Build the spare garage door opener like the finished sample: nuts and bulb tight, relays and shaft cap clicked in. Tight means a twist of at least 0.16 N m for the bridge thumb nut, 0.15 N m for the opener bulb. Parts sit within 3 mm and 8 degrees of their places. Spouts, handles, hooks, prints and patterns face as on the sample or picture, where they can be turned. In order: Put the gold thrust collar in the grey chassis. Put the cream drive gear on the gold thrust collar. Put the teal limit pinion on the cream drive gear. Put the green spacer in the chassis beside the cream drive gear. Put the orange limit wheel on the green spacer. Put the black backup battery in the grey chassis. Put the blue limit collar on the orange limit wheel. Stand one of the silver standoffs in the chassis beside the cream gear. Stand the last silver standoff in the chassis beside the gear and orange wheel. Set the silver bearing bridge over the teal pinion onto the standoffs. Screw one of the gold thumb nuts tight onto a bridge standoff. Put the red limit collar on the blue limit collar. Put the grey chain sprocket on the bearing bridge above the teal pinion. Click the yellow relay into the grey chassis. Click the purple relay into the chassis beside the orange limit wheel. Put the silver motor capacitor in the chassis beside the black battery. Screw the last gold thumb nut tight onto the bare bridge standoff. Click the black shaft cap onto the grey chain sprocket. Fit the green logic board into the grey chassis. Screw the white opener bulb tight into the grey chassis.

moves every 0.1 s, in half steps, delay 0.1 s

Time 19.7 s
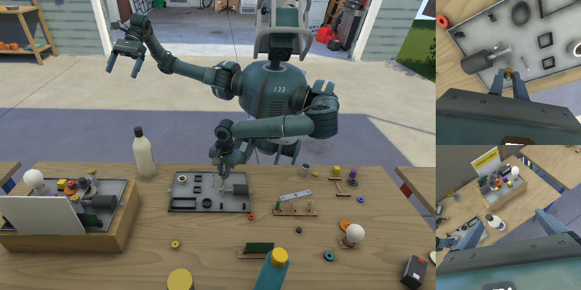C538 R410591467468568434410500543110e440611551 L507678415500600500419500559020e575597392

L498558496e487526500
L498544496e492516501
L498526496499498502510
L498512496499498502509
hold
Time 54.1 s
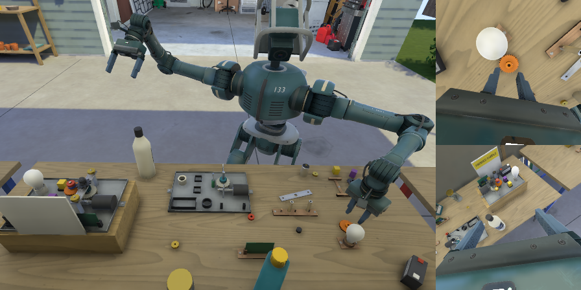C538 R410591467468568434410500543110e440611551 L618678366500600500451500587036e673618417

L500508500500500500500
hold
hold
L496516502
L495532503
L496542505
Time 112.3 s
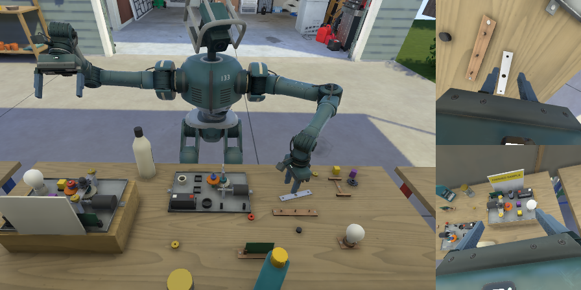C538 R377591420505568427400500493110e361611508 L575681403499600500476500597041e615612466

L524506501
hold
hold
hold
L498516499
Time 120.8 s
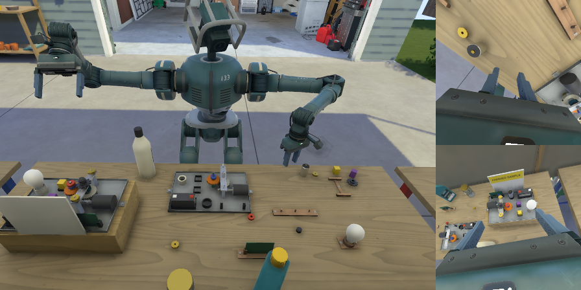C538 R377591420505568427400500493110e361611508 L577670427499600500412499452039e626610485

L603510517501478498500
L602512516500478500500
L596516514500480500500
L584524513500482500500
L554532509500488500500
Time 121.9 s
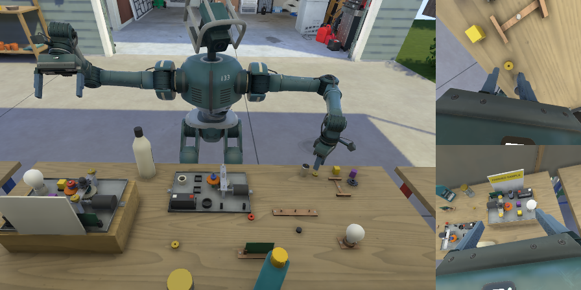C538 R376591420505568427400500493110e361611508 L612680433499600500428500431039e630618506

L498540499500498500500
L498550499
L498546499
L498538499
L500530500
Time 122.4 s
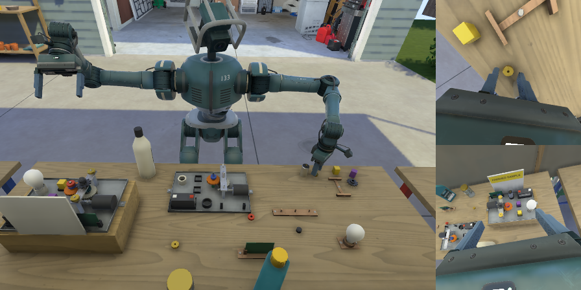C538 R377591420505568427400500493110e361611508 L611689433499600500428500430039e630618504

L500518500
hold
L500502500500500500479
hold
hold
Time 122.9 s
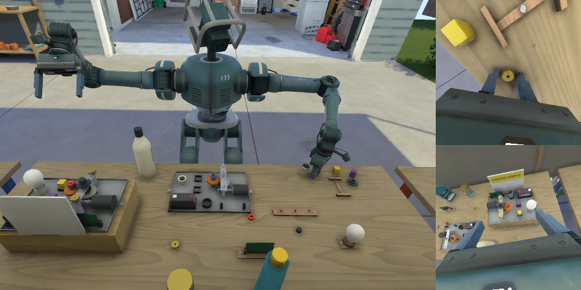C538 R376591420505568427400500493110e361611508 L611693433500600500428500430039e630618503

hold
hold
L500502500500500500500
L500502500500500500496
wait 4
L500482500
L497460500
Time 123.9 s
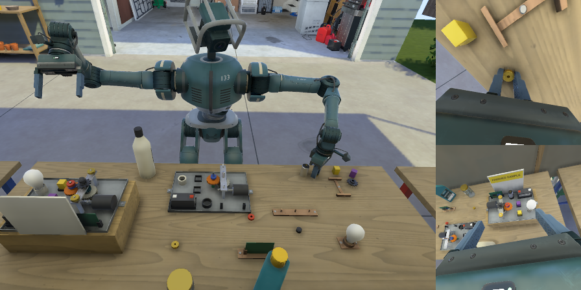C538 R376591420505568427400500493110e361611508 L611693433500600500428500430022e630618503

L493434499
L483422499
L452432496
L421456491
Re501500498 L402476489501500498500e492478448
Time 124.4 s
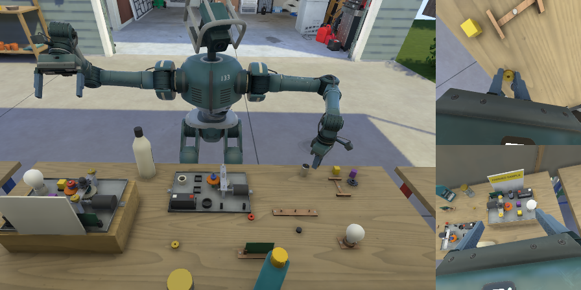C538 R377591420505568427400500493110e361611508 L606678432500600500429500430022e630617504

L399488489e487470442
L399490489e485472438
L399492489
L395492491
L397490493
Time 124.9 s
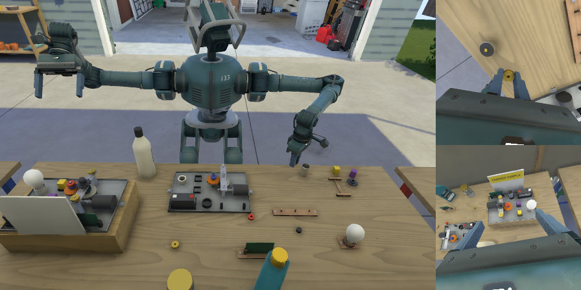C538 R377591420505568427400500493110e361611507 L580673429500600500429500430022e627611487

L397490495
L398490497500500500500
L398490497e444468423
L399492499
L399492502
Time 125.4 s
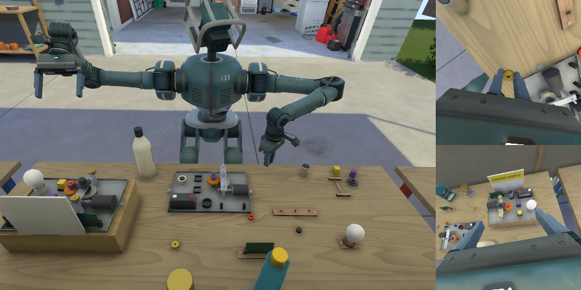C538 R377591420505568427400500493110e361611507 L554671427500600500429500430022e615604466

L398490504
L395490504
L397492505500500500500
L402492505
L412492502
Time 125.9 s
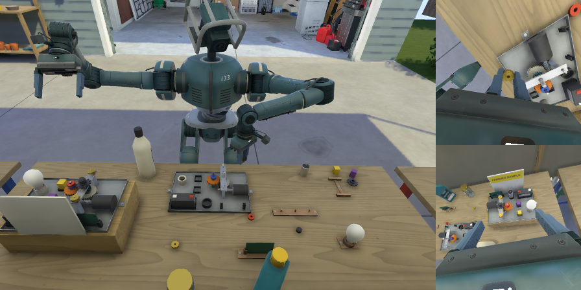C538 R376591420505568427400500493110e361611507 L524669428500600500429500430022e595600449

L432492503
L452496503e458492482
L476498501e478492493
hold
hold
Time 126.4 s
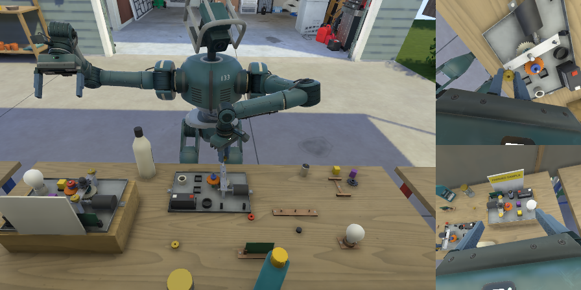C538 R376591420505568427400500493110e361611507 L508667429500600500429500430022e581597441

hold
hold
L500514500
L498528499
L498530499
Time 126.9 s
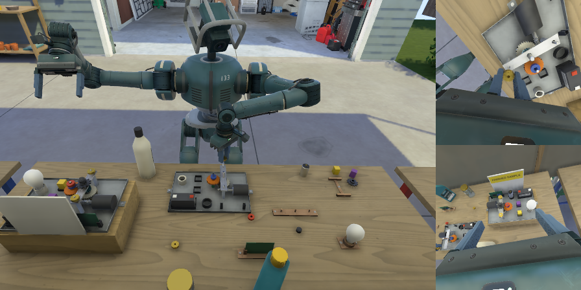C538 R376591420505568427400500493110e361611507 L508668429500600500429500430022e581598441

L500522500
L500516500
L500512500
L500508500
hold
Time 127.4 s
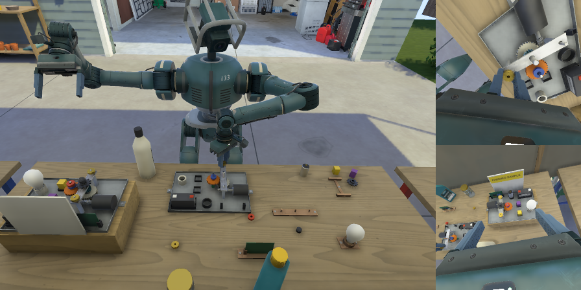C538 R377591420505568427400500493110e361611507 L508673429500600500429500430022e580601440

hold
hold
L501508498
L501514498
L501512498
hold
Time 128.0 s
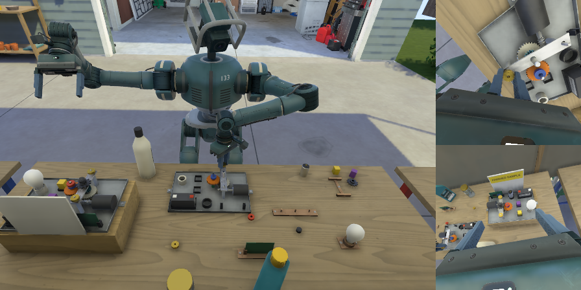C538 R376591420505568427400500493110e361611507 L508676429500600500428500430022e580602440

hold
L501502498500546500500
L501502498500592500500
L501502498500612500500e503504500
L501502498500614500500
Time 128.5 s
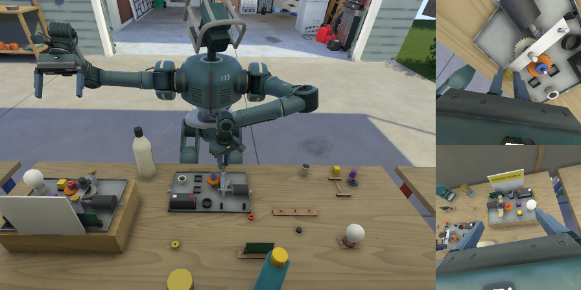C538 R376591420505568427400500493110e361611507 L508676429500600500410500456022e580603440

L501502498500616500500
L501502498500616500500
L501502498500616500500
L501502498500614500500e500502500
L501502498500614500500
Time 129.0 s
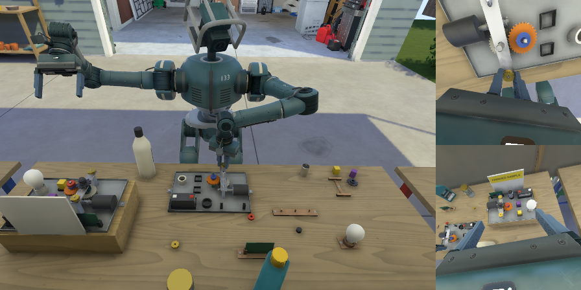C538 R376591420505568427400500493110e361611508 L508676429500600500411500546022e581605440

L501502498500610500500
L501502498500584500500
L501502498500556500500
L501502498500542500500
L501502498500538500500
